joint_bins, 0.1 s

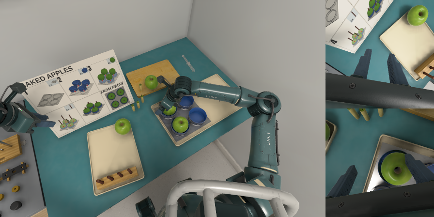R joints 105 39 -96 97 -85 71 20, 535 -117 112, 30 25 -92, 62 -78 -1, 95. L joints 120 51 -98 66 -65 94 -37, 550 331 249, 21 -31 -93, -84 -55 0, 32. Torso joints 248. Base. Camera 161 54 774, 46 -21 -86, -39 -92 2

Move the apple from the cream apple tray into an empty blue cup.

129 116 128 127 125 123 138 219 128 128 128 128 128 128 128 75 128 128 128 128
